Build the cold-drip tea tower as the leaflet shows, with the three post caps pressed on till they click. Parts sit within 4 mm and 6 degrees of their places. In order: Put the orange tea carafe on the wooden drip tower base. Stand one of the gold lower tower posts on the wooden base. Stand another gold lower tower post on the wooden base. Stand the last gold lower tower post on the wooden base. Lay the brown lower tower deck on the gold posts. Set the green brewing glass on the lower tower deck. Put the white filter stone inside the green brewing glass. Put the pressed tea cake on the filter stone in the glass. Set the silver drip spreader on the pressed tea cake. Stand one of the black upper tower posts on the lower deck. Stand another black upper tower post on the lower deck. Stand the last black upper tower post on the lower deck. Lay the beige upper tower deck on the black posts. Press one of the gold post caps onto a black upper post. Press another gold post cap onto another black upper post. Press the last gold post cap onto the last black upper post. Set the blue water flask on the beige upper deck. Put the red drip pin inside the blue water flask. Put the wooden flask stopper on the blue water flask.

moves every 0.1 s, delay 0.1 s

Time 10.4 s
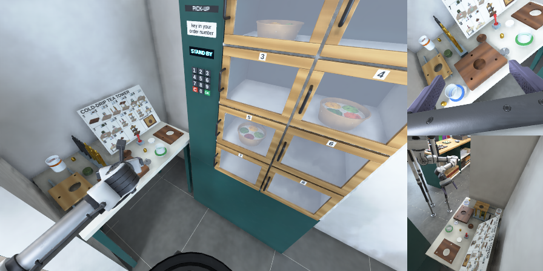C541 R420620348454558567586509551110e406590227 E489541

R501507495501494494500e500502500
R501505496500495495500e500502502
R501503498500497497500e500501502
hold
R500501500500499499500
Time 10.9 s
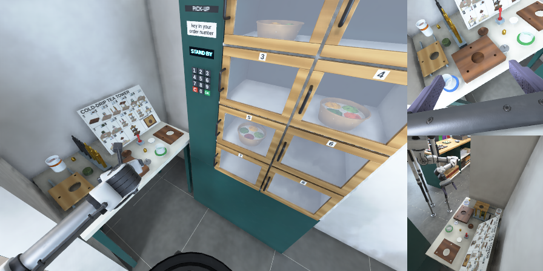C541 R421623346453561564581500559110e406592227 E489541

hold
R500500500500500500500
hold
Re501507500
Re504528499
Re509547502
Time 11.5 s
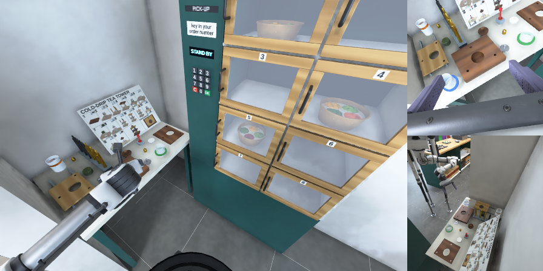C541 R421623346453562564581500559110e406593227 E489541

R500499501e513555505
Re517555509
Re520552510
R501500500e522549512
Re524547514
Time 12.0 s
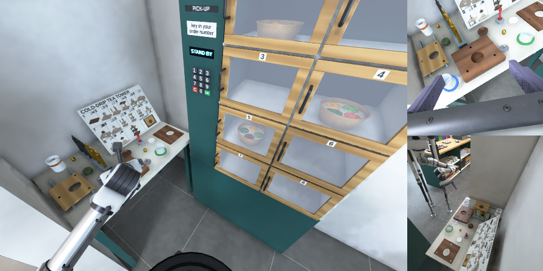C541 R420623346454562563581500559110e414619230 E489541

Re527545516
R500500501e529542518
Re530539519
Re531536520
R500499500e532532521
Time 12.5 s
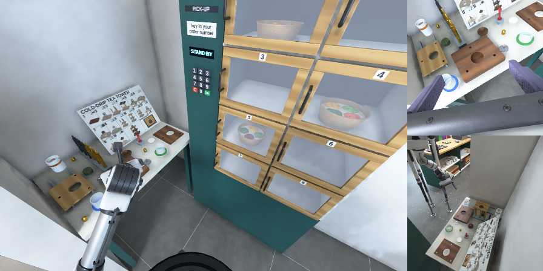C541 R421623346454562564581500559110e428642239 E489541

Re532528522
Re532525521
Re531522521
Re529518520
Re528515519
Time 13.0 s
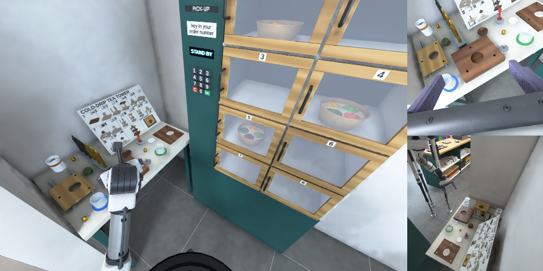C541 R420623345454562563581500559110e445656250 E489541

Re526512518
Re524510517
Re522508516
Re520507514
Re519505513
